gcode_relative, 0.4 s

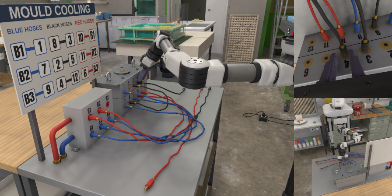R 871 -120 138, 48 1 -88, 1 100 2, 26. Base. Camera 424 891 489, 35 -85 -38, -93 -38 -2

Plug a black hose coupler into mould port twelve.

G91 G1 X-33.8 Y-42.4 Z25.2 A0.0 B-0.1 C-14.8 S25.6
